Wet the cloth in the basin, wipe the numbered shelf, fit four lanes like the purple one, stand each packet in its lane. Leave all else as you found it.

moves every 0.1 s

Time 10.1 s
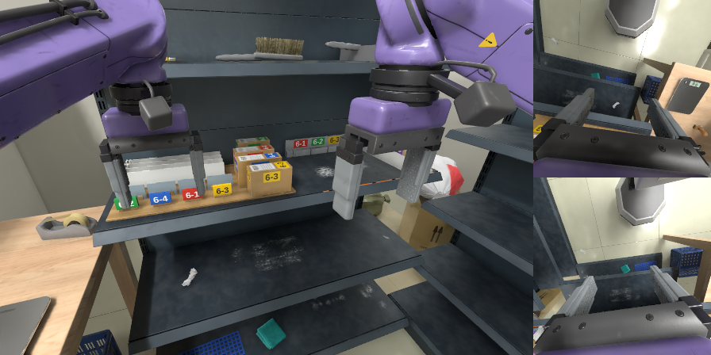C527 R532546317500600500406500466094e595535283 L458551330500600500406500466094e439527255 E479527

hold
E491500
E469500
E437499
E402499
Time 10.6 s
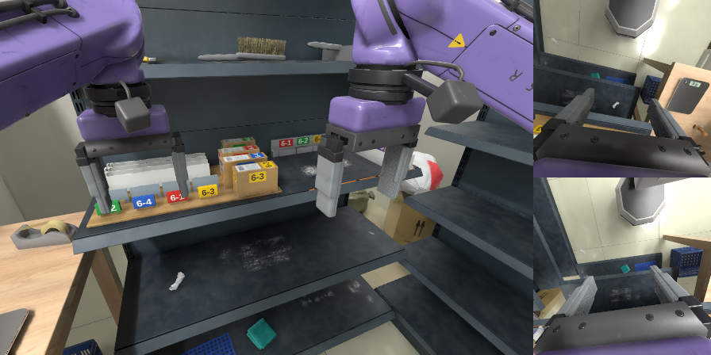C527 R523545320500600500410500457094e590535292 L448551326500600500410500457094e437527249 E474527

E373498
E354498
E348498
E354498
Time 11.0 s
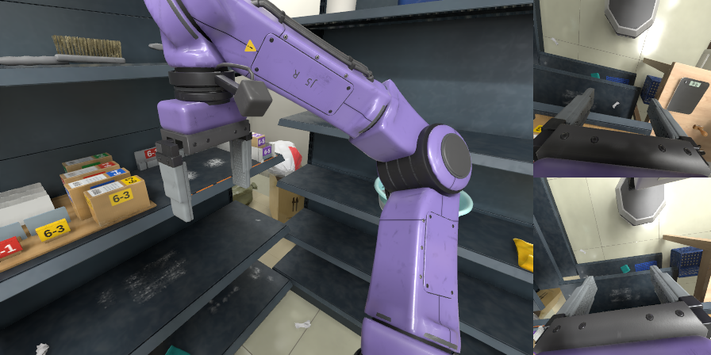C526 R471546321500600500445500416094e542535332 L404551287500600500445500416094e434527216 E443526

E373498
E403499
E441499
hold
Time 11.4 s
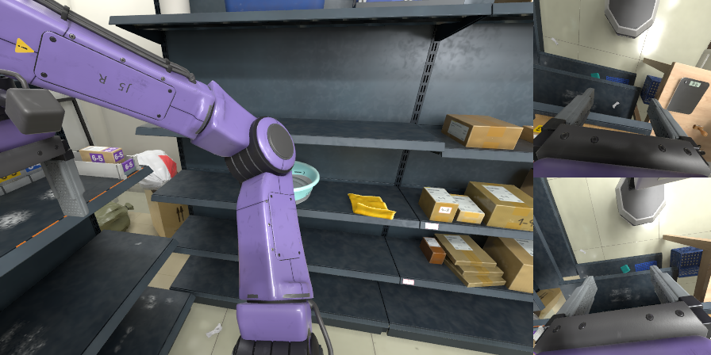C526 R433546300500600500488500401094e491535341 L387551240500600500488500401094e446527190 E416526

hold
hold
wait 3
E501500
E513502
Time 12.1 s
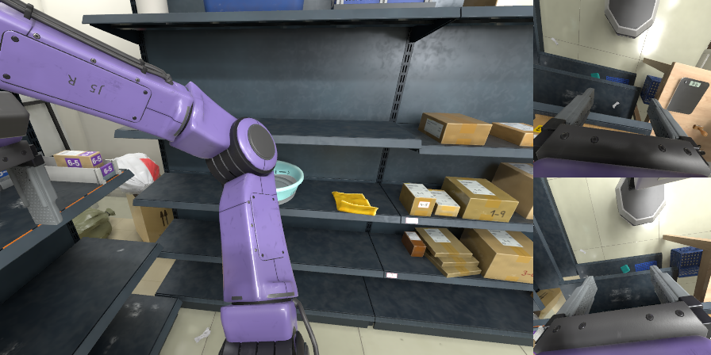C526 R430546298500600500492500400094e487535341 L386551236500600500492500400094e447527188 E414526

E537504
E570507
E602510
E631513
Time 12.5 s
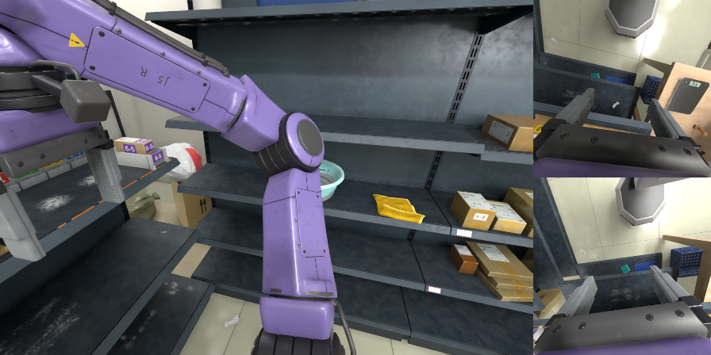C527 R447545310500600500470500405094e512534340 L391550260500600500470500405094e440526199 E427527

E652515
E664517
E667517
E661516
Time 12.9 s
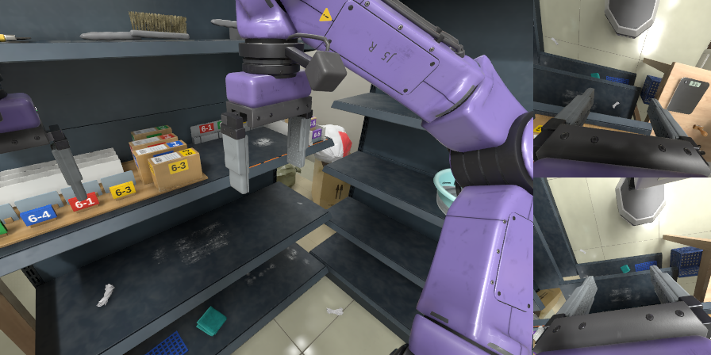C531 R506544323500600500419500441094e576533309 L431549316500600500419500441094e434525238 E463531

E645514
E620512
E589509
E554506
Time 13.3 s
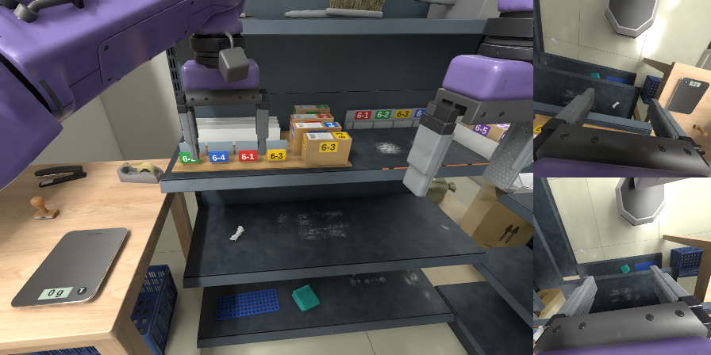C534 R554543305500600500400500492094e606532256 L486548337500600500400500492094e449524269 E495534

hold
hold
hold
hold
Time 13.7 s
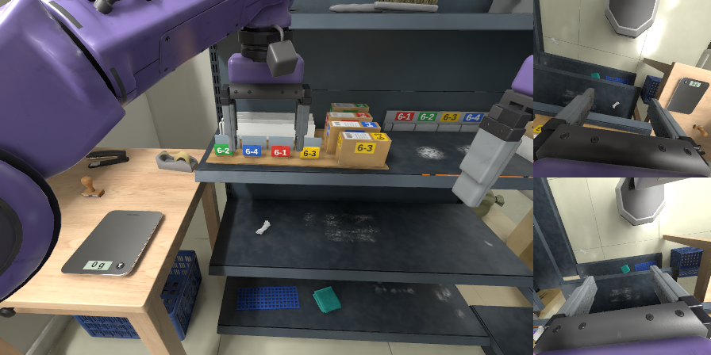C535 R561542299500600500400500501094e608531245 L497548338500600500400500501094e453524273 E500534

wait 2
R498508504498504500500
R496517509497508501500
R494529515494513502500
R493537520493517503500
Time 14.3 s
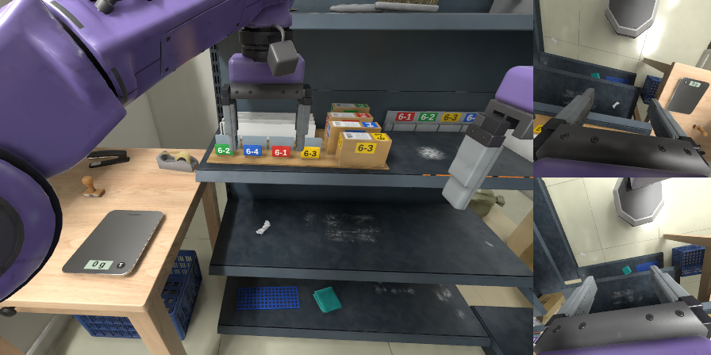C535 R560546301499600497400499508094e609533248 L497547338500600500400500501094e453524273 E500534

R492543522491521504500e508519525
R492545522490523504500e508521525
R492545521490523505500
R493543520490523505500
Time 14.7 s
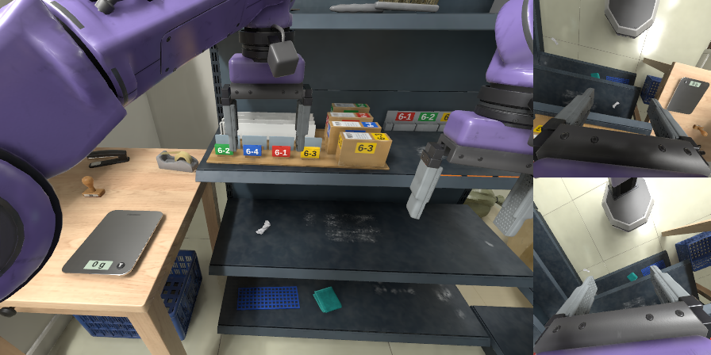C535 R558560308493599487405497531094e611539256 L497548338500600500400500501094e453524273 E500534

R494541520491523506500
R495540519491523507500
R495539518491523507500
R496539518491523508500e509522510
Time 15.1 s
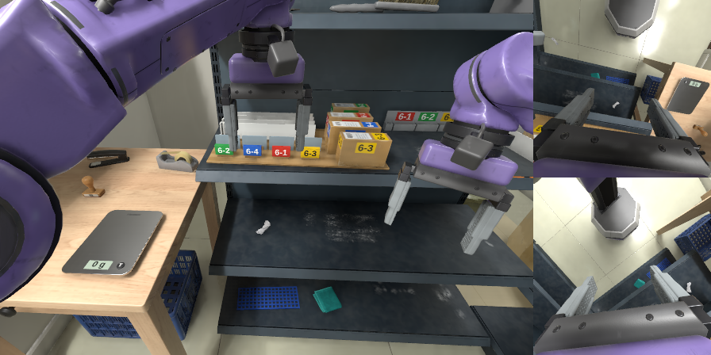C535 R556573314482596480416496554094e613544260 L497548338500600500400500501094e453524273 E500534

R497537517491523508500e509522508
R497536517492523509500e510523506
R498534517492523509500e510522503
R498534516493522510500
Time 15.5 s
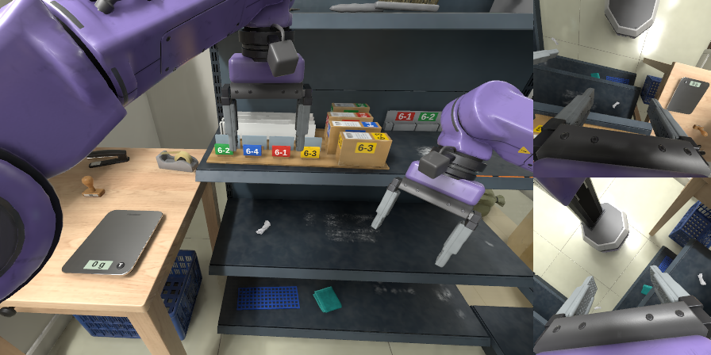C535 R555585319468592477432495574094e616551262 L497547338500600500400500501094e453524273 E500534

R499533516493522510500
R499532516493522511500
R500531516494522512500
R501531516494522512500
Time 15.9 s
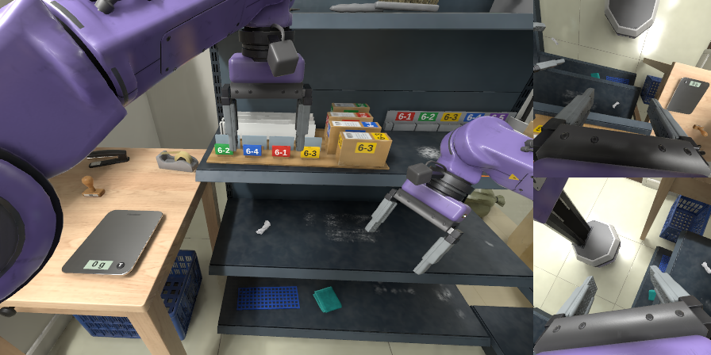C535 R555595325453586480453495588094e619558262 L497547338500600500400500501094e453524273 E500534

R502530515495522512500
R502529515496522513500
R502528515497522513500
R503528516497522513500
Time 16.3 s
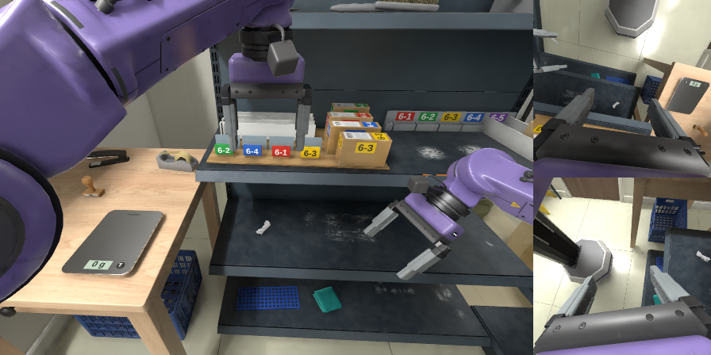C535 R555604329438577489476495597094e623564258 L497547338500600500400500501094e453524273 E500534

R504527515498522513500
R504526515498522513500
R505525514500522513500
R506524514500523513500
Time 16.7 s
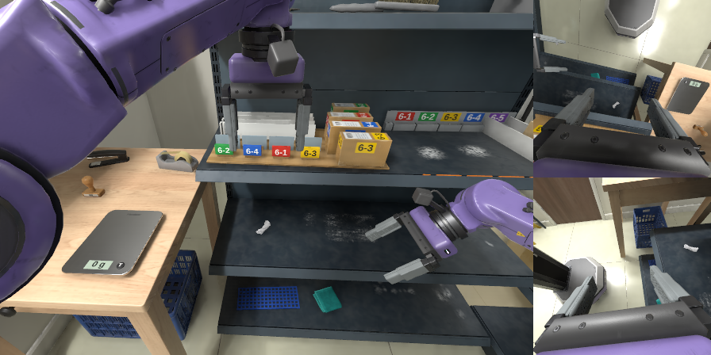C535 R557613334426568503500495600094e626571253 L497547338500600500400500501094e453524273 E500534

R506522514501523513500
R507522514502523513500
R507520513503523512500
R508520512503523512500
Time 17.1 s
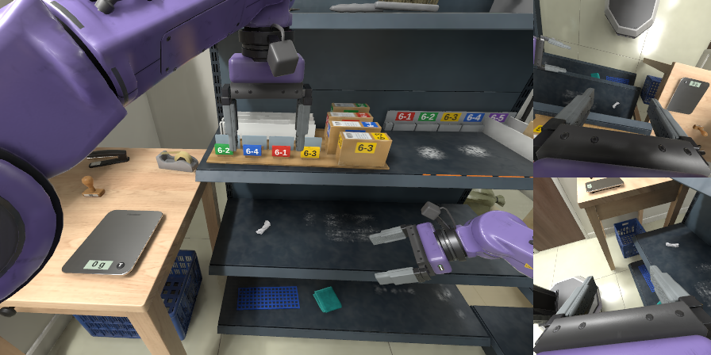C535 R559620339421556524526495597094e629578247 L497547338500600500400500501094e453524273 E500534

R509519511503523511500
R510518510504523510500
R511517509504524510500
R512515508505524509500
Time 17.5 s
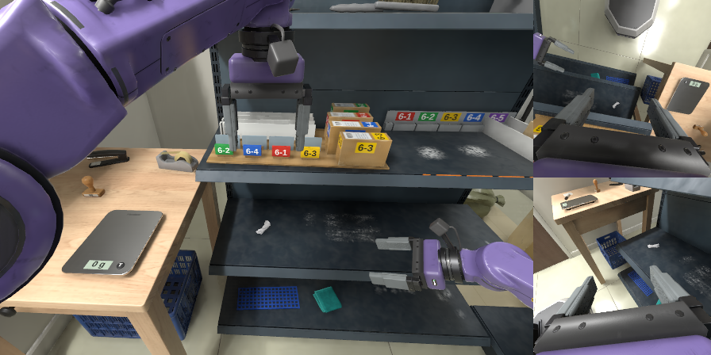C535 R562626342424546545549496587094e630583239 L497547338500600500400500501094e453524273 E500534

R512514507505524508500
R513513507505524507500
R513512506505524507500
R514511504505525506500
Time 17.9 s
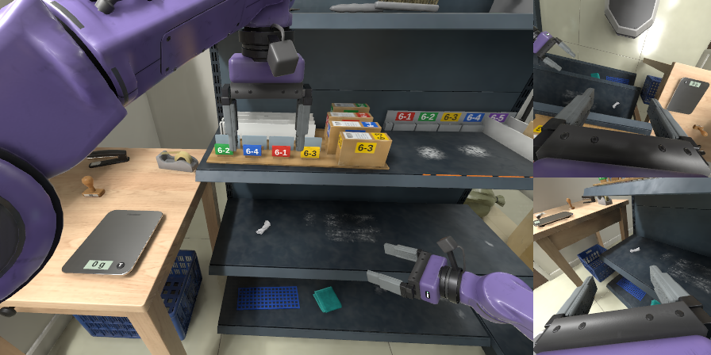C535 R566631344435537566570497571094e630588232 L497547338500600500400500501094e453524273 E500534

R514509503505525506500
R515509501505525505500
R515507500505525504500
R515506499505525503500
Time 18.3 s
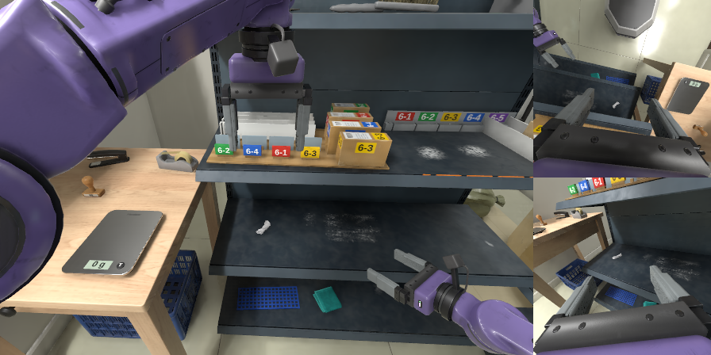C535 R570633345453529583587498549094e629590227 L497547338500600500400500501094e453524273 E500534

R516506498504526503500e499504495
R516505497504526503500e499504500
R517504495504526502500
R516503494503526502500
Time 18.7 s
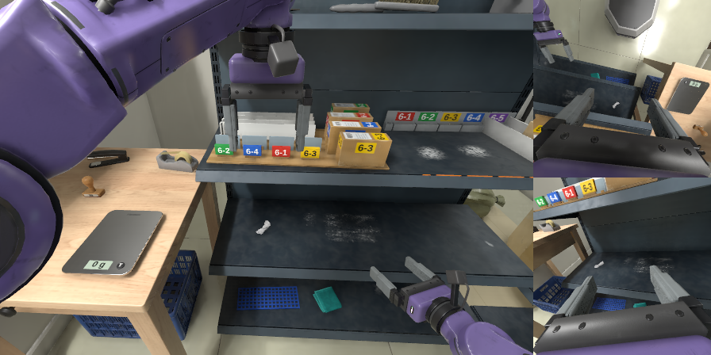C535 R575635344477524594597499523094e629591226 L497548338500600500400500501094e453524273 E500534

R516502493503525501500
R515501492502524501500
R513500493502520501500
R510500494501516500500
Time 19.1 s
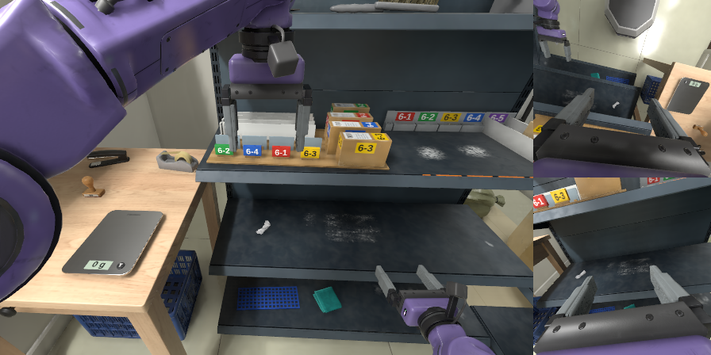C535 R580636342502522598600500498094e630589231 L497548338500600500400500501094e453524273 E500534

R507500496501510500500
hold
hold
R500499500500501500500
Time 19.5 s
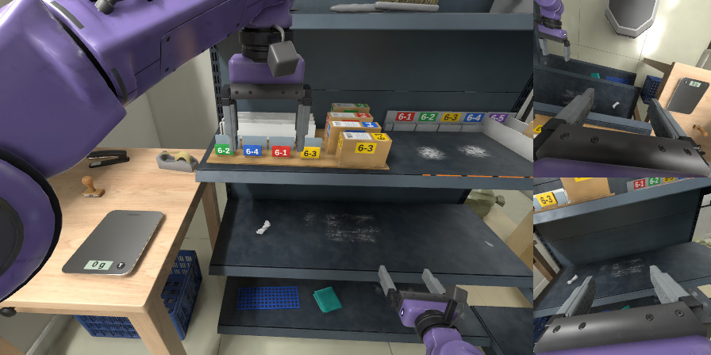C535 R581636341511521597599500489094e630588234 L497548338500600500400500501094e453524273 E500534

R500499500
hold
R500500500
hold
L502502499498500497500
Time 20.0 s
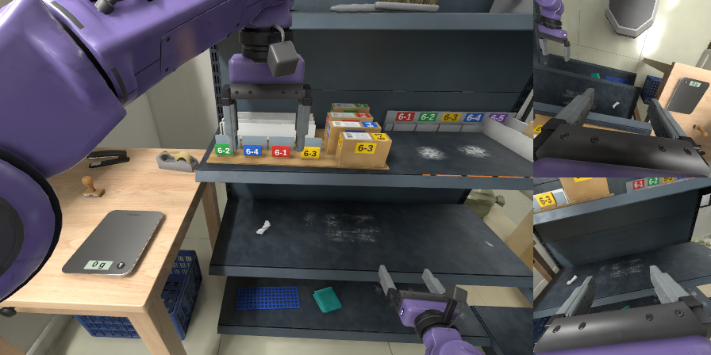C535 R581636341511521597599500489094e630587235 L497548338500600500400500501094e453524273 E500534

L505505499496501493500
L509510498492501487500
L514513497489501481500
L519514495485501474500
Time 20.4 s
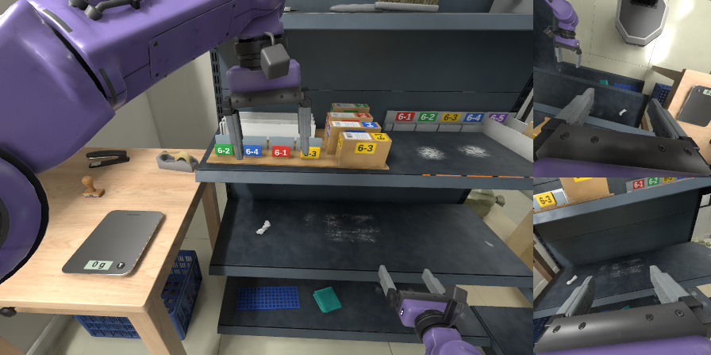C535 R581636341511521597599500489094e630587235 L500551337514599491401514501094e450524275 E500534

L524511493482501468500e466508518
L527505492479500462500e459511521
L528496492476498457500e453516523
L526485495474495452500e447519522
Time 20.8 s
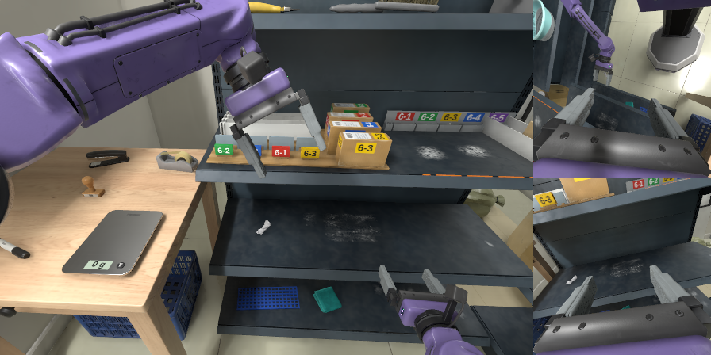C535 R581636341511521597599500489094e630588235 L508552334551581470414551493094e438527281 E500534

L521472499472491448500e441524521
L511459506471487445500e435529518
L497448515470482444500e430536515
L480441526468478444500e428542509
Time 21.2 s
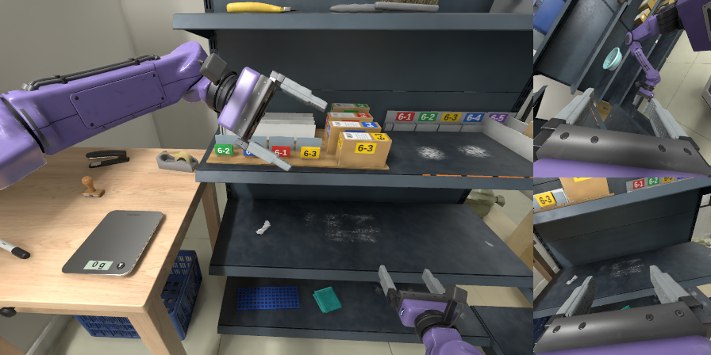C535 R581636341511521597599500489094e630587235 L512540336588528463458583462094e420535287 E500534

L461439538467474446500e427547503
L442443547466470449500e426551495
L423453554464467454500e427554486
L408468556463466459500e429556476
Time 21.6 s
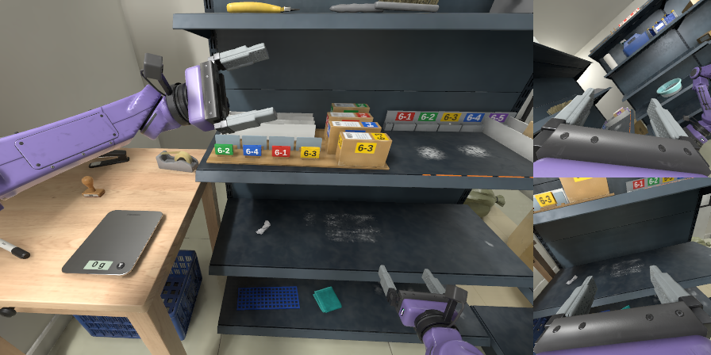C535 R581636341511521597599500489094e630587235 L495523350594468494519568429094e397549287 E500534

L397485553462465466500e432556465
L392503545461466473500e437554455
L392521534461468480500e443552446
L397537521461470486500e451546439
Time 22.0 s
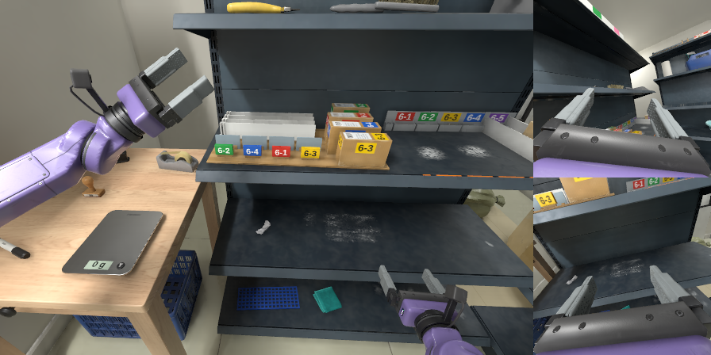C535 R582636341511521597599500489094e630587235 L462523365574450545561524425094e377566275 E500534

L406550507461473492500e459538433
L418559494462475499500e466529429
Re500499501 L428566483463478505500
L437569477465479510500
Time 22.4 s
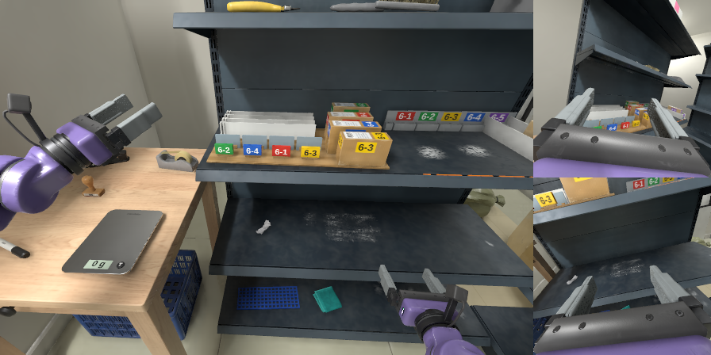C535 R582635341511521597599500489094e630588234 L435541364556475579581495441094e365577254 E500534

L444570472467481513500
Re500500501 L451569467468483515500e495505440
L457566463470486516500e500500444
Re501501500 L463561460471488516500e503493448
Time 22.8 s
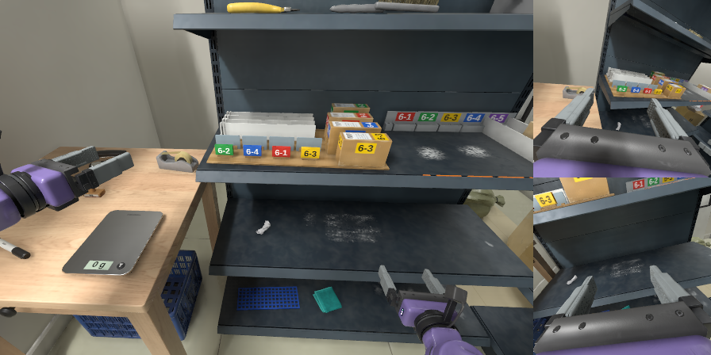C535 R582636341511521597599500489094e630588235 L420563354541511590591492459094e362580233 E500534

L469555459474490516500e505490454
L475548461476491514500e506490462
L479541464479493512500e507489468
L484533468482494510500
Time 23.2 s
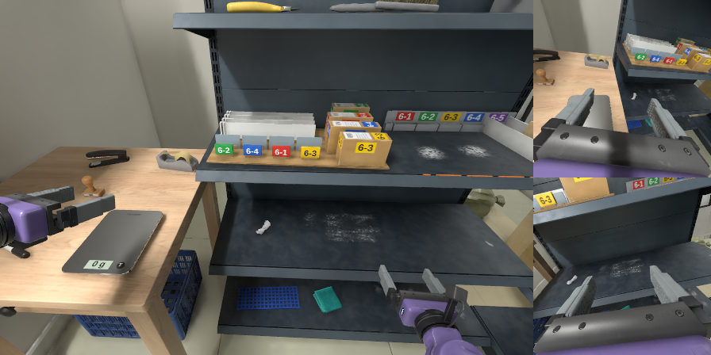C535 R581636341511521597599500489094e630588234 L411578341529539587595497470094e363577219 E500534

L487526474485496508500
L492519480489497506500
L495512488
L498506494496499502500
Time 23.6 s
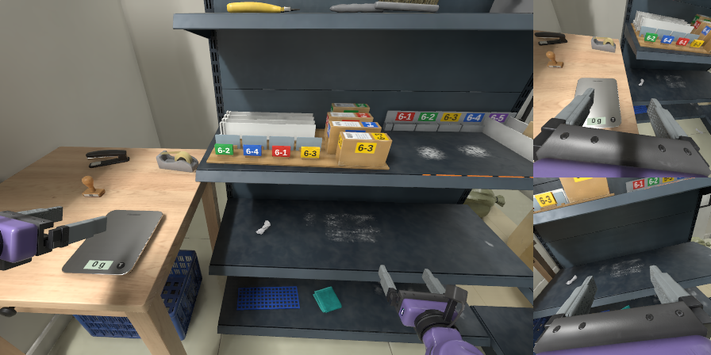C535 R582636341511521597599500489094e630588235 L409584335523550583596500473094e364575214 E500534

L499502498
hold
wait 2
R500499500 L500499500
R500494500e500493501 L500494500e501493499
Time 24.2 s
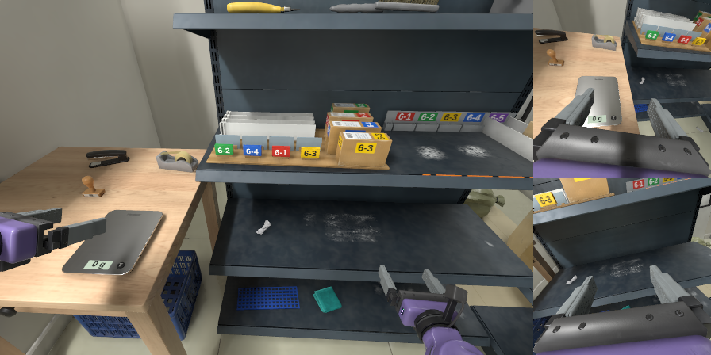C535 R582636341511521597599500489094e630588235 L408584335523552582596500473094e364575214 E500534

R500486500e500485501 L500486500e501485498
R500477500e500478499 L500477500e500477499
R500469499e500476495 L500468500e500474501
R500468500e500476494 L500468500e500474501
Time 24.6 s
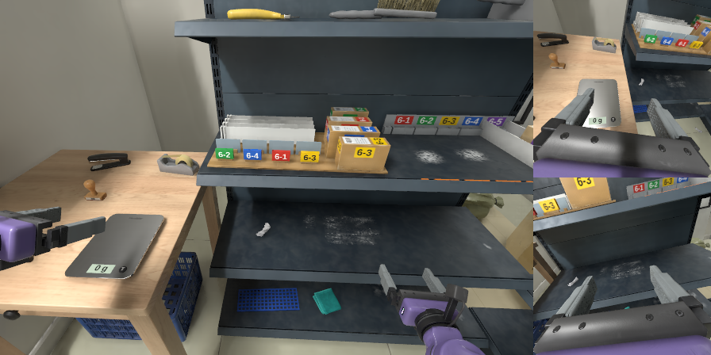C535 R581635341511521597599500489094e630588234 L408583335523552583596500473094e365574214 E500534

R500471500e500477496 L500472500e500476501
R500476500e500478499 L500476500e500478500
R500480500e500478500 L500480500e500479499
R500480500e500478501 L500479500e500479499
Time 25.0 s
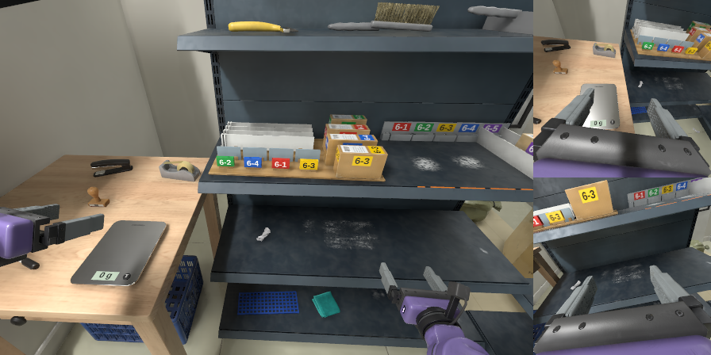C535 R581633341511521597599500489094e630588233 L408582335523552582596500473094e364574214 E500534

R500479500e500478501 L500479500e500478499
R500478500e500478500 L500479500e500478499
R500478500e500478500 L500479500e500478499
R500482500e500476503 L500482500e500478498
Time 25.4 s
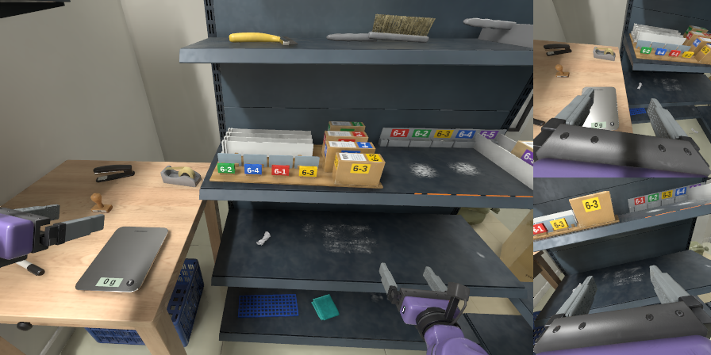C535 R581633341511521597599500489094e630588233 L408582335523552582596500473094e365574214 E500534

Re500479506 Le501482498
hold
hold
R500499500
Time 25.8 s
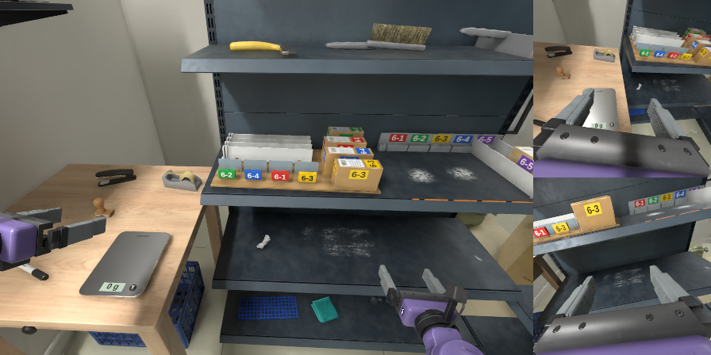C535 R581636341511521597599500489094e630587235 L408584335523552582596500473094e365574214 E500534

L500499500
hold
hold
B500500495
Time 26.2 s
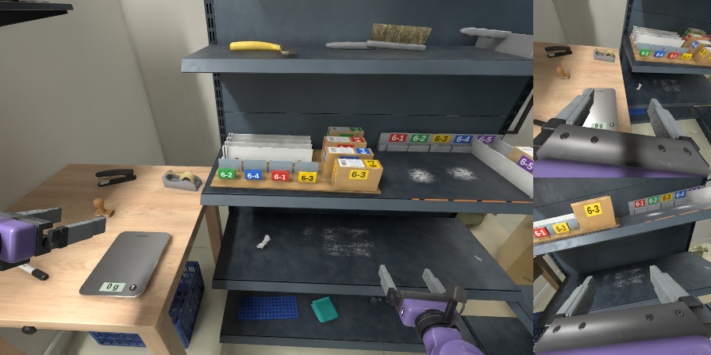C535 R581635341511521597599500489094e630587235 L408584335523552582596500473094e365574214 E500534

B500500481
R501500500 B500500461
R502500499 L502500501 B500500444
B500500434
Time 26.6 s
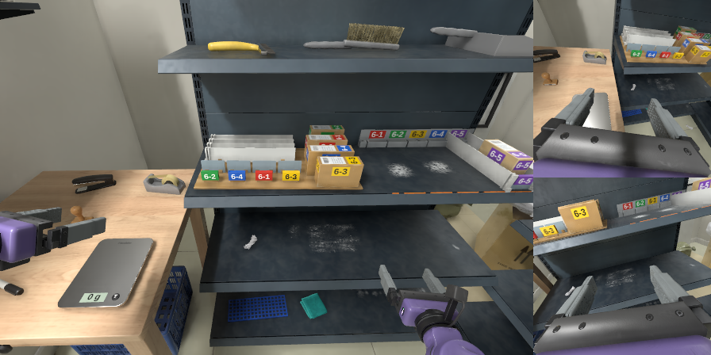C535 R582635341511521597599500489094e630587235 L408584335523552582596500473094e365574214 E500534

R502500499 B500500432
B500500438
B500500450
R499500500 B500500467
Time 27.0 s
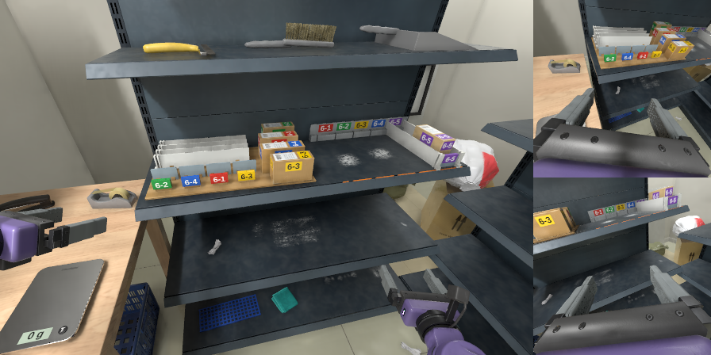C535 R582635340511521597599500489094e630588234 L409584335523552582596500473094e364574214 E500534

L499499499 B500500485
R498500501 B503500493
L498500499 B509500490
B515500480
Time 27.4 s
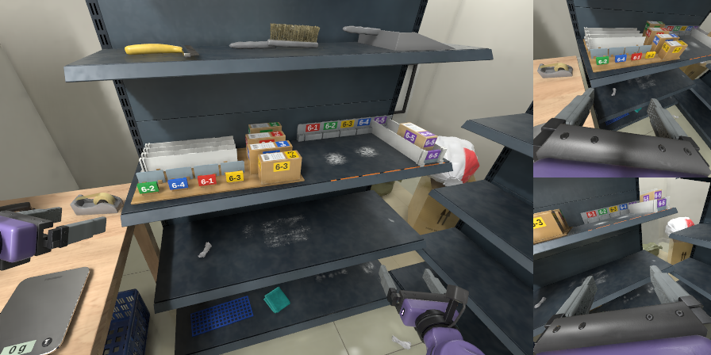C534 R582635341511520597599500489094e630587235 L409584335523551583596500473094e365574215 E500534

B521499471
B527499462
R501500500 L501500501 B533499455
R501500500 B538498449
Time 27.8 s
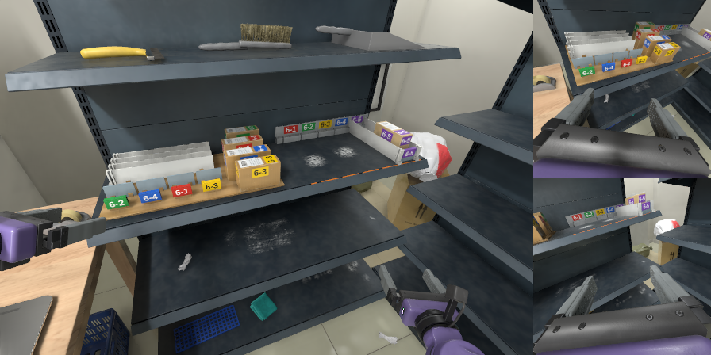C535 R582635341511521597599500489094e630587235 L408584335523552583596500473094e365574214 E500534

L501500502 B543498440
B547497434
B551497430
R501501500 L502500501 B555496424
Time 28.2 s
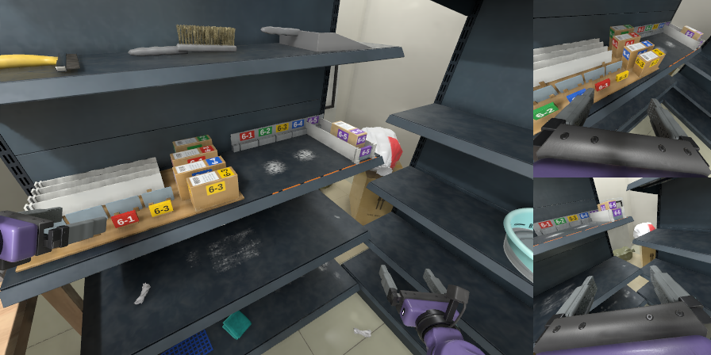C535 R582635340511521597599500489094e630587234 L409584335523552582596500473094e365574214 E500534

B558496421
R501501500 B560495417
B562495415
R502500500 B564495412
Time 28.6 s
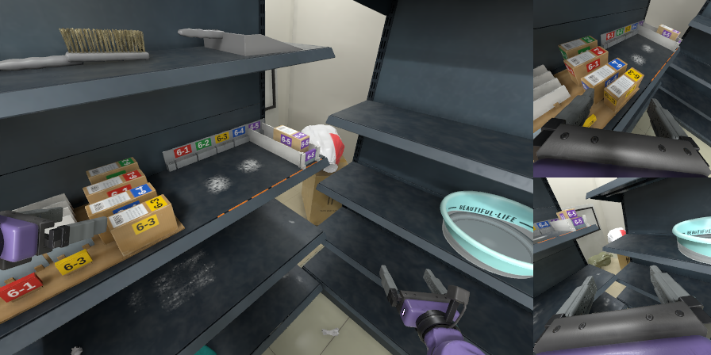C535 R582635340511521597599500489094e630588234 L409584335523552582596500473094e365574214 E500534

B564494412
B564494411
B564494413
B563495416
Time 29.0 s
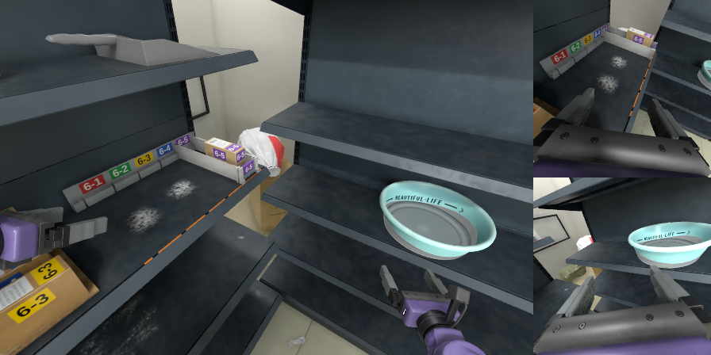C535 R582635340511521597599500489094e630588233 L409584335523552582596500473094e365574214 E500534

B562495417
B559495419
B557495422
B553496427
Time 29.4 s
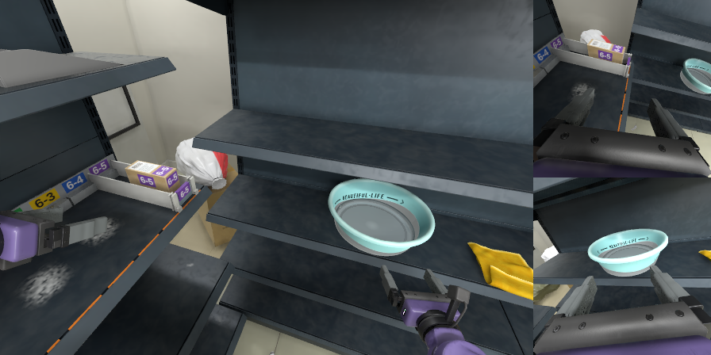C535 R582635340511521597599500489094e630588233 L409584335523552582596500473094e365574214 E500534

B549496434
B545497440
R499499499 B540497445
B535497453
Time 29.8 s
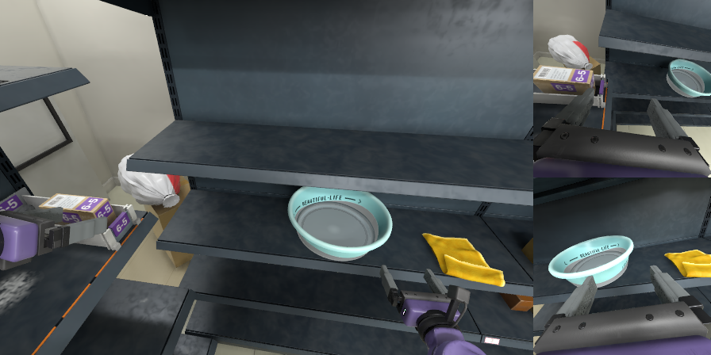C535 R582635340511521597599500489094e630588233 L409584335523552582596500473094e365574214 E500534

B530498460
L499499498 B524498470
B518499479
R499499499 B512499485
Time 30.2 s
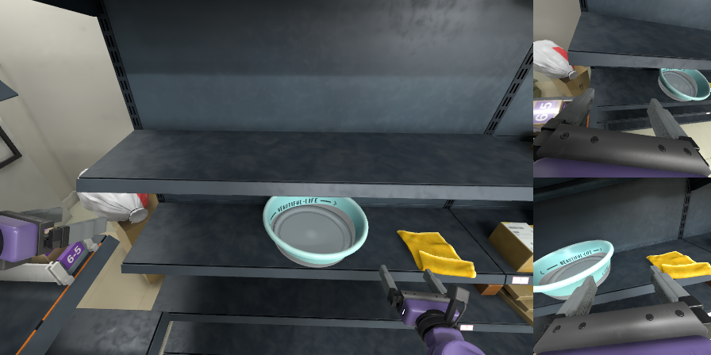C535 R582635340511521597599500489094e630587233 L409584335523552582596500473094e364574213 E500534

R499499499 L499499497 B506499493
L499499498
hold
hold
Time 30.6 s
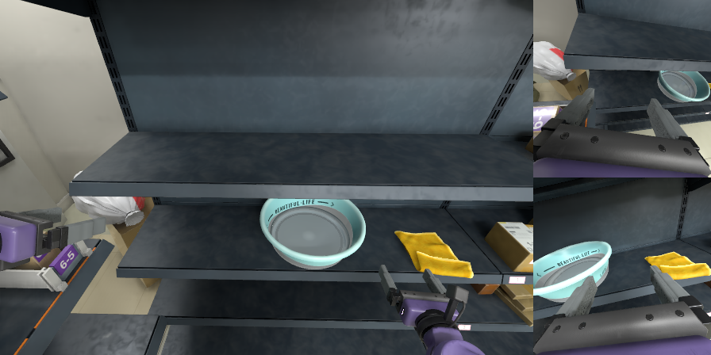C535 R582635341511521597599500489094e630587234 L408584335523552582596500473094e365574214 E500534

L500500500
hold
hold
hold
